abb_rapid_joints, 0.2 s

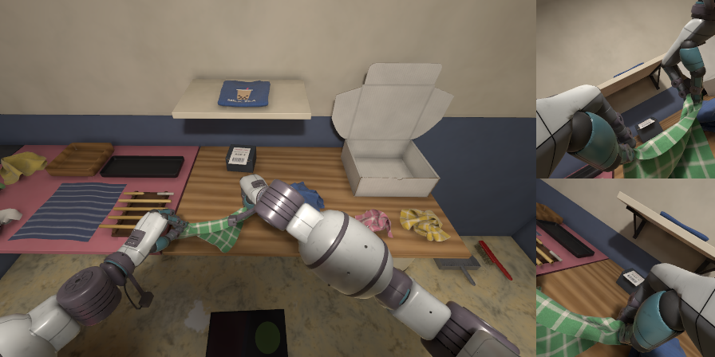R joints 46 23 -50 117 8 -75 44, 649 56 934, 23 13 -97, 93 27 25, 0, tips 20 48 154, 31 62 155, 5 61 154. L joints 0 55 -15 127 153 22 -103, 575 255 931, 64 -25 -72, -71 15 -69, 0, tips 21 -49 154, 31 -64 155, 6 -60 154. Torso joints 524. Base. Head 0 43. Camera 165 0 1504, 73 0 -68, 0 -100 0
T_ROB_R: MoveAbsJ [46.5,23.5,-49.7,117.2,8.1,-74.6,44.0], vmax, fine, tool0;
T_ROB_R: g_MoveTo 0.0;
T_ROB_R: Set_thumb [19.6,47.8,153.6];
T_ROB_R: Set_index [30.6,61.7,154.7];
T_ROB_R: Set_middle [5.5,60.8,154.5];
T_ROB_L: MoveAbsJ [0.0,55.1,-14.8,127.3,153.2,21.7,-102.6], vmax, fine, tool0;
T_ROB_L: g_MoveTo 0.0;
T_ROB_L: Set_thumb [21.0,-49.3,153.7];
T_ROB_L: Set_index [30.8,-64.1,155.3];
T_ROB_L: Set_middle [6.4,-60.4,154.1];
Set_torso [524.1];
Set_base [0.0,0.0,0.0];
Set_head [0.0,43.1];

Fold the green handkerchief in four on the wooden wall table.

T_ROB_R: MoveAbsJ [47.2,23.1,-49.2,117.9,9.3,-76.2,44.0], vmax, fine, tool0;
T_ROB_R: Set_thumb [22.5,64.2,148.5];
T_ROB_R: Set_index [29.2,50.6,150.4];
T_ROB_R: Set_middle [6.5,56.4,152.4];
T_ROB_L: MoveAbsJ [3.9,60.9,-17.9,128.6,160.2,25.5,-102.2], vmax, fine, tool0;
T_ROB_L: g_MoveTo 0.4;
T_ROB_L: Set_thumb [22.8,-65.7,147.4];
T_ROB_L: Set_index [29.3,-51.0,150.1];
T_ROB_L: Set_middle [6.6,-56.8,152.1];
Set_base [0.1,0.0,0.0];
Set_head [-0.2,43.1];
